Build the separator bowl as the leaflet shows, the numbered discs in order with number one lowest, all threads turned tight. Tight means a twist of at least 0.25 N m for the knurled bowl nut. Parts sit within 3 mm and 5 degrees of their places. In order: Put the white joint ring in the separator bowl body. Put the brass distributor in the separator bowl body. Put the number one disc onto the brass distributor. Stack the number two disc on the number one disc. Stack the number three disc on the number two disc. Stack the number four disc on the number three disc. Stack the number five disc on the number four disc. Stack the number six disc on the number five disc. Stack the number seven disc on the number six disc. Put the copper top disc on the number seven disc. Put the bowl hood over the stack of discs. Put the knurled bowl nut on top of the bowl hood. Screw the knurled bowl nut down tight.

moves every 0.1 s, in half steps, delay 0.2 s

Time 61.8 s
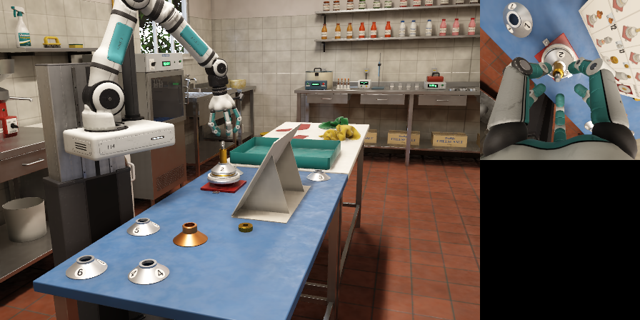C514 R483577689514599510469514406054t500465647i534489647m521529646r480528647l466489647e409453637

R559522486502510499500
R538552474492510513500
R520570466485508524500
R507572466484506529500
R500562468486506526500
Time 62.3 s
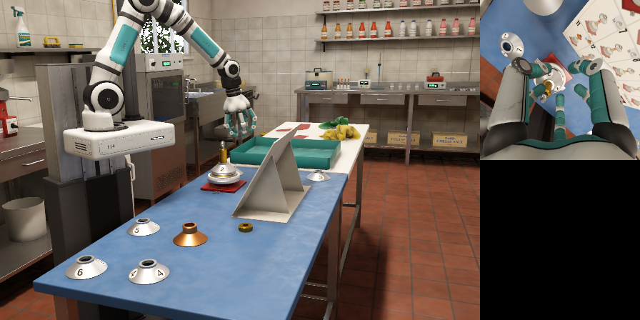C514 R498581686516598509461515409054t500465647i534489647m521529646r480528647l466489647e416456638

R497540480491504516500
R498518488496502506500
R498504494
hold
hold
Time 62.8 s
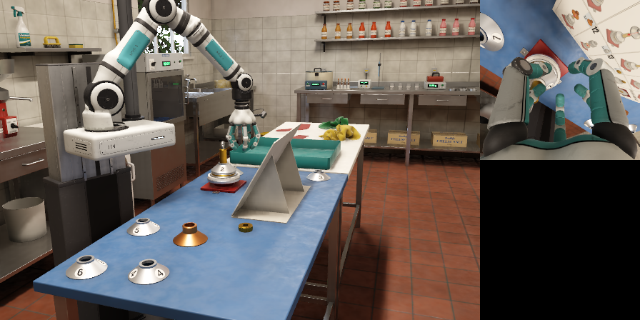C514 R499593680500600500456500410054t500465647i534489647m521529646r480528647l466489647e429465643

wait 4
R498498501
hold
hold
hold
B499502500
B497506500
B494513500
